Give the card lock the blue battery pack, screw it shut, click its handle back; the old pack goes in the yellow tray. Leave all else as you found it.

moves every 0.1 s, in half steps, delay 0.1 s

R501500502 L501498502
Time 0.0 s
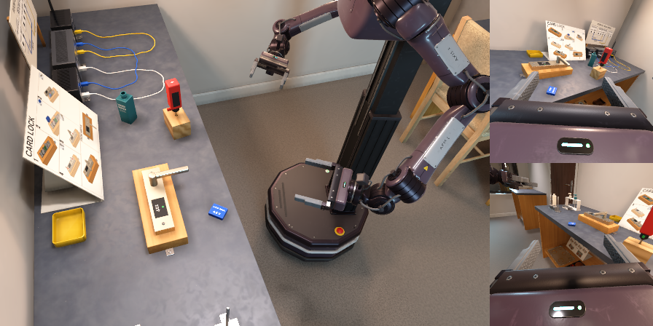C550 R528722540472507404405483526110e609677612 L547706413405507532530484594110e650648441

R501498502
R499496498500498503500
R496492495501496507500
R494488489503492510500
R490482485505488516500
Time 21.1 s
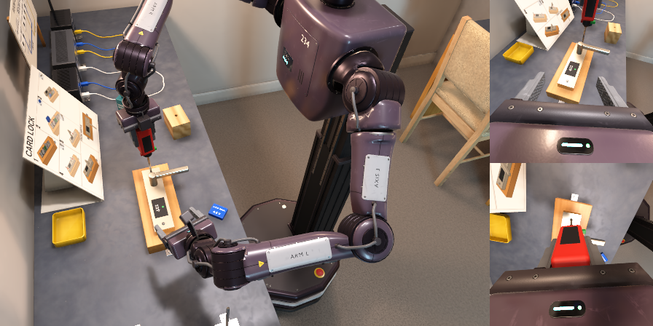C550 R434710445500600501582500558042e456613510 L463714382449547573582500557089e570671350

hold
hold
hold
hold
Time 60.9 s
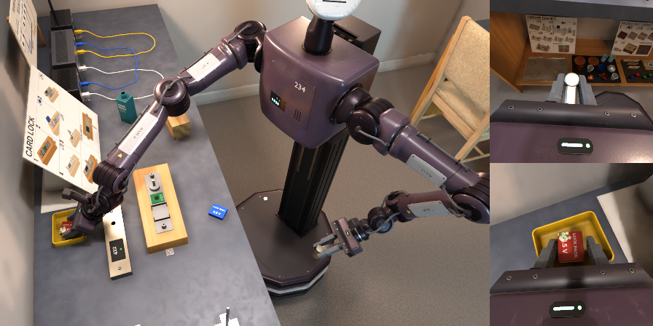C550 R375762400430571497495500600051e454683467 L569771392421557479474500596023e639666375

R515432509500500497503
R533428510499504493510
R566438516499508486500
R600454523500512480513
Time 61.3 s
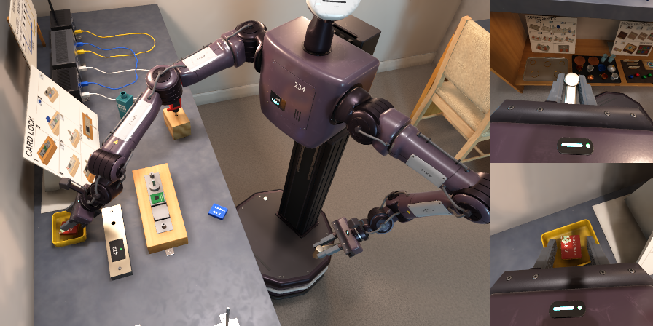C550 R380747401432573497497500600061e447673474 L569771392421557479474500596023e639666375

R608464524500512477500
R606470521500512477503e499474496
R603476518500512480500e500436484
R603482521500512480500e506416482
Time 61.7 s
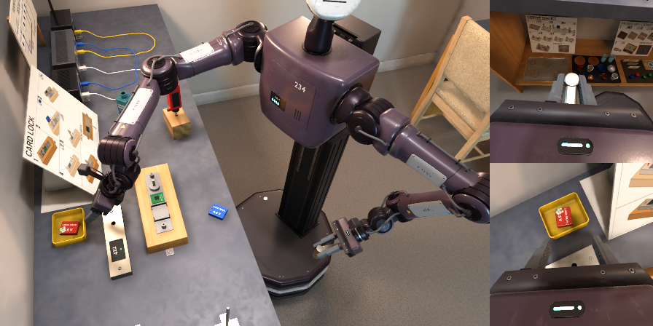C550 R403740405444583501505502600071e445666476 L569771392421557479474500596023e639666375

R604488525500514477500e510418487
R612494529499514476500e509434493
R622498529499514476500e511448494
R626502528497514474500e514452492
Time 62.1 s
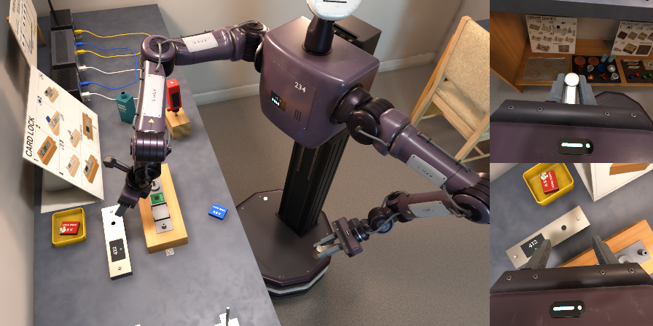C550 R424737409456590504513502599071e446653475 L569771391421557479474500596023e639666375

R629506525497514474500e518448491
R628514524496514475500e521450488
R628520524495514474500e520460490
R627528525495514474500e508490494
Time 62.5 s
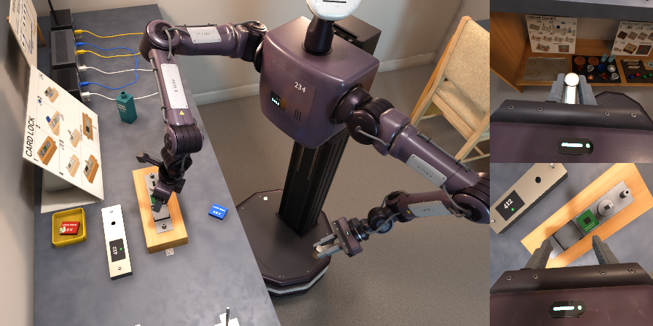C550 R454739414475597505524502597071e450640474 L569771392421557479474500596023e639666375

R624534525495514474500e496520495
R617538522493514475500e492536493
R604536520494512479500
R582528514495510484500
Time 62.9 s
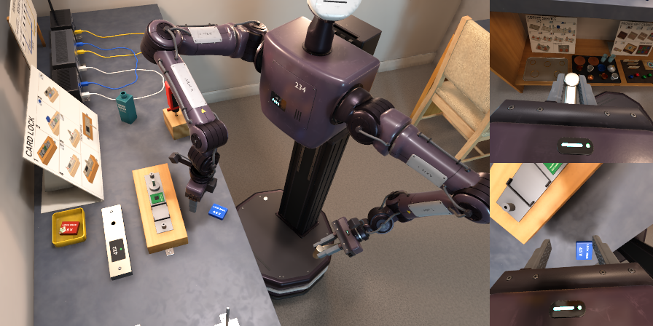C550 R480747419493600502534501594071e449646473 L569771392421557479474500596023e639666375

R554518511496506488500
R526508507
hold
hold
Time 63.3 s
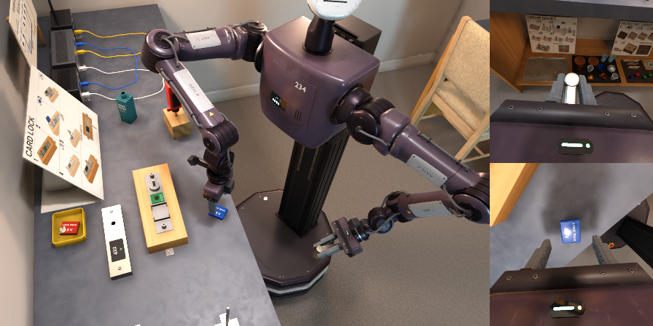C550 R490750421499600500538500593071e448649472 L569771392421557479474500596023e639666375

hold
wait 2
R497500500
hold
hold
